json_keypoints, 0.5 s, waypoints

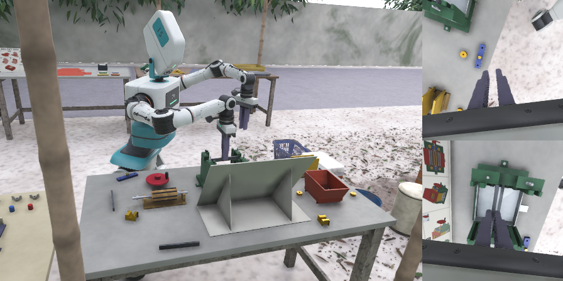R 486 -230 153, 3 2 -100, -50 87 0, 7. L 528 49 211, 0 0 -100, -85 52 0, 16. Base. Camera 688 -1501 748, -19 91 -37, 97 23 5
{"right": {"points": [481.8, -232.5, 272.6, 492.6, -241.7, 152.7, 479.1, -218.4, 152.7]}, "left": {"points": [527.9, 48.4, 331.4, 512.6, 58.0, 211.4, 543.2, 39.2, 211.4]}, "base": [0.0, 0.0, 0.000]}

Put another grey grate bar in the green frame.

{"right": {"points": [485.9, -229.4, 258.8, 492.1, -237.9, 138.8, 482.0, -220.5, 138.8]}, "left": {"points": [528.1, 48.9, 332.4, 512.2, 58.2, 212.5, 542.7, 39.5, 212.3]}, "base": [-0.1, -0.1, -0.001]}
